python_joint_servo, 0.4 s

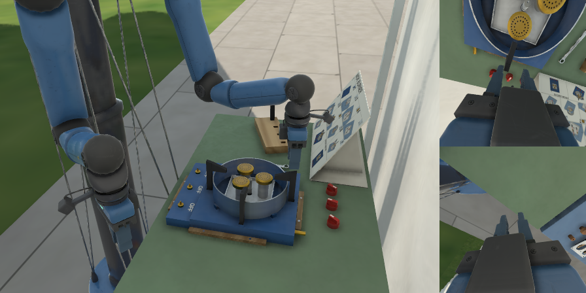R joints 23 -12 125 0 -113 -93, 328 -322 181, 0 0 -100, 94 -35 0, 24. L joints -6 13 96 -1 -109 -146, 512 175 179, 1 2 -100, -48 88 1, 40. Torso joints 831. Base. Camera 832 -678 768, -48 71 -52, 83 55 -1
right.servo_j([0.404, -0.205, 2.184, -0.001, -1.974, -1.621])
right.gripper.move(0.024)
left.servo_j([-0.104, 0.235, 1.676, -0.022, -1.903, -2.542])
left.gripper.move(0.040)
torso.move(0.831)
base.move(0.000, 0.000, 0.000)

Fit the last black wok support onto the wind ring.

left.servo_j([0.020, 0.153, 1.793, -0.020, -1.958, -1.925])
